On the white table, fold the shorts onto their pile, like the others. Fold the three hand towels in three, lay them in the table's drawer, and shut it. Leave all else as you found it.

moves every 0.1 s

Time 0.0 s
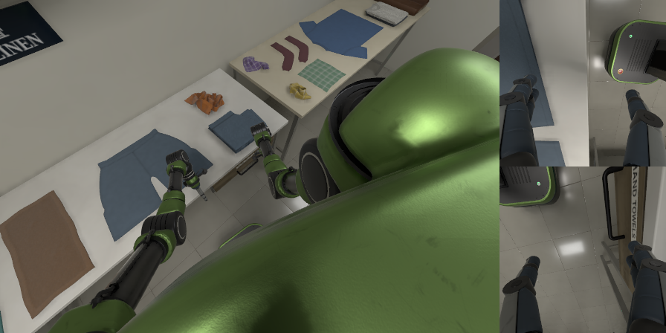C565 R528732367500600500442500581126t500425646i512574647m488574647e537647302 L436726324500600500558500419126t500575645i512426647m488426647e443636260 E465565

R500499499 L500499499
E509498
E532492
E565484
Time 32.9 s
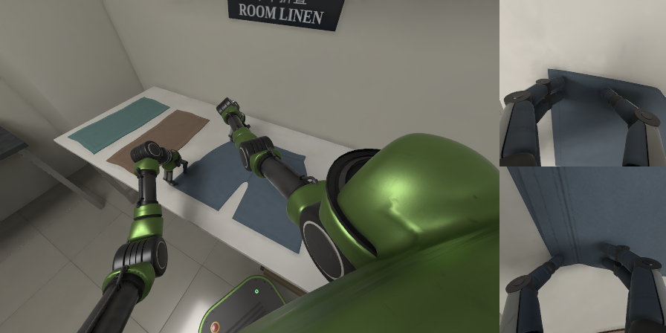C550 R489665443500600500439500421055t500464646i512535646m488535647e511602349 L422665372500600500547500588054t500536645i512465646m488465646e436625274 E465550

hold
Lt500501501
hold
Ri500501500 Lm500499501
Li500499501
hold
Ri500501501 Lt500502500
hold
R500503497t500503500i500498500m500497500 Lt500497500i500502500m500502500
Rt500509498i500493499m500493499 L500503500t500492498i500505499m500505499
R499503496t500518495i500487497m500486497 Lt500484496i500512498m500512498
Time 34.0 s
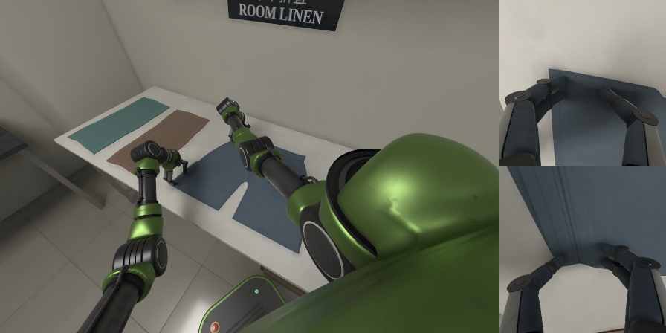C550 R489665443500600500439500421047t500469645i512533646m488533646e511602349 L422665372500600500547500588047t500532645i512467646m488467646e436625274 E465550

R499502496t500526492i500479495m500478495 L501503501t500476493i500519496m500519496
R499502496t500523492i500479495m500479495 Lt500475491i500521495m500521495
R500501496t500512497i500487498m500485497 L502502501t500484495i500514497m500514497
R499500496t500502501i500496500m500494499 Lt500494499i500505500m500506500
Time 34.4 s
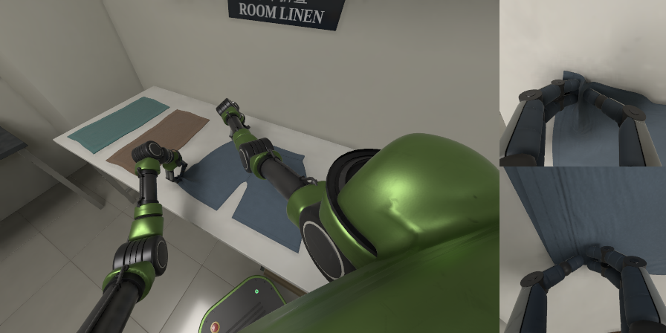C550 R489666441500600500439500421003t500493638i512512642m488512642e512603347 L422666372500600500547500588004t500509638i512488642m488487642e436624274 E465550

R499499495t500491505i500506502m500505502 L501500500t500507504i500495502m500495502
R499499495t500484507i500511504m500512504 L501499500t500515506i500489504m500489504
R498499495t500483506i500513504m500513504 L501500501t500516506i500487504m500488504
R498501496i500509504m500510504 L501501501i500490504m500491504
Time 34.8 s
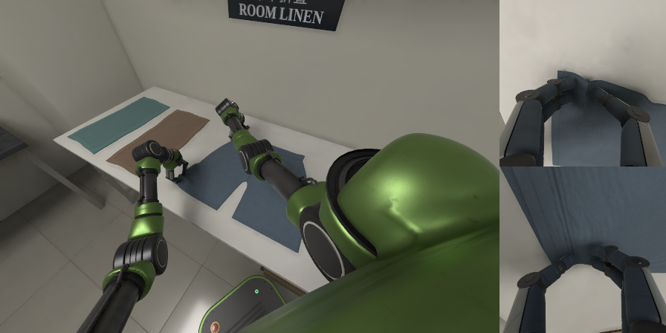C550 R488665441500600500439500421023t500481644i512521645m488521645e511604347 L423665373500600500547500588027t500523644i512479645m488479645e436624275 E465550

R499503496t500489504i500507503m500507503 L501503501t500507503i500493503m500493503
R499504496t500498501i500502501m500501501 L501505501t500499500i500500501m500500501
Rt500505499i500497499m500496499 L501505501t500489497i500507498m500507498
R499505496t500514495i500490497m500490497 L501504501t500479492i500515495m500515495
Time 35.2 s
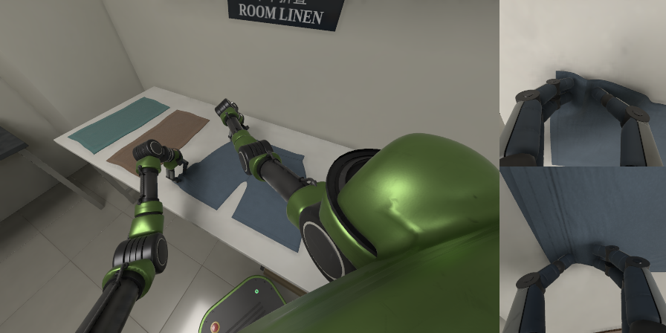C550 R488665441500600501439500421023t500481644i512520645m488521646e511604347 L423666374500600500547500588021t500519644i512481645m488481645e436623276 E465550

R499504496t500520492i500485495m500485495 Lt500473487i500522492m500521492
R499503496t500524489i500481493m500481493 L502502501t500478489i500519493m500519493
R500502496t500516493i500484495m500485495 L502501501t500488495i500512497m500512497
R500501496m500487496 L502501501i500511497m500511497
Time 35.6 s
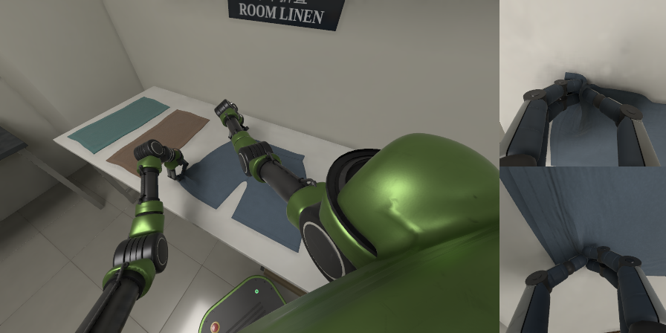C550 R487666440500600500439500421000t500496638i512508642m488511643e511605346 L423666375500600500547500588000t500507640i512490643m488491643e436623275 E465550

R499501496t500507497i500493498m500489497 L502502501t500489496m500510497
R499502496t500509496i500492497m500488496 Lt500485493i500513495m500513495
R499502496t500509497m500489497 L502503501
R499503496t500514493i500488495m500485494 L502503501t500482491i500516493m500516493
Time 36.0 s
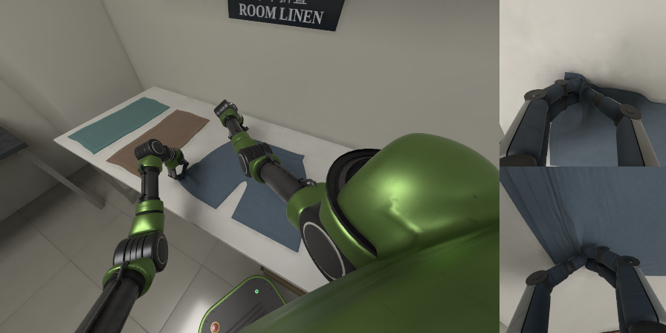C550 R487666440500600500439500421000t500496639i512507643m488510644e511606346 L424666375500600500547500588000t500507640i512490644m488491644e436622276 E465550

R499503496t500516491i500486494m500484493 L502503502t500482490i500517493m500517493
R499504496t500517491m500483493 Lt500481490
R499504496i500486494 L501503501i500518492m500517492
R498503495m500483492 L501503501t500481489m500517492
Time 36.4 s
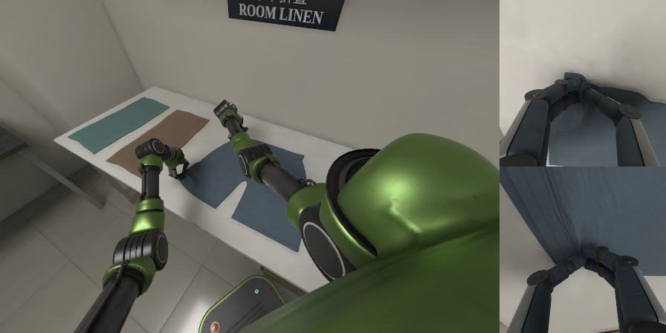C550 R486666439500600501439500421000t500497640i512507643m488509644e511607346 L424666376500600500547500588000t500507641i512490644m488491644e436621277 E465550

R498504495t500517490i500485493m500482492 L502503501
L502503501
R499504496
L501504500
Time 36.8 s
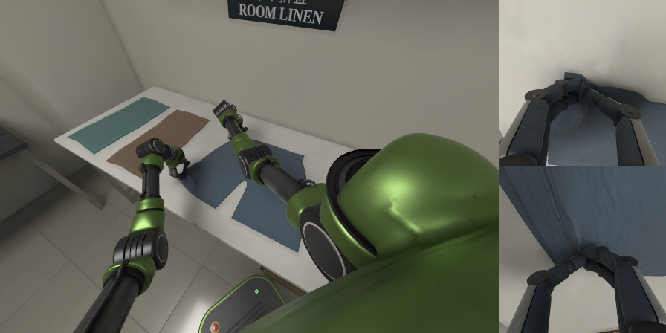C550 R486666439500600501439500421000t500496640i512506643m488509644e510608345 L424666377500600500547500588000t500507641i512490644m488491644e436621277 E465550

Rt500518490
R500503497 L500503499
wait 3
R500502498
R500500497i500484492
R500497497
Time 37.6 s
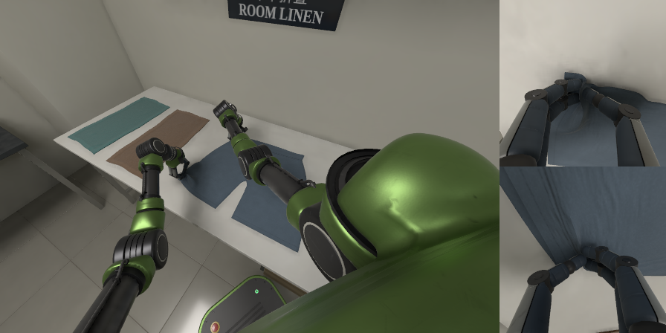C550 R486666438500600500439500421000t500497640i512507643m488509644e510608345 L424666377500600500547500588000t500507641i512490644m488491644e436621278 E465550

R501493497
R502489497m500481491
R502486498t500518489
R502486498
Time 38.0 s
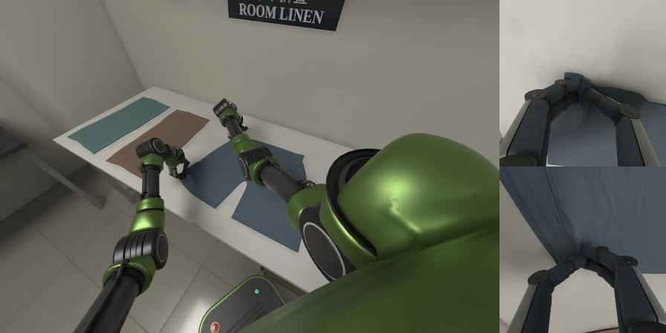C550 R487663438500600500439500421000t500497640i512507643m488509644e511609344 L424666377500600500547500588000t500507641i512490644m488491644e436621277 E465550

R502487498
R501489498
R501491498
hold
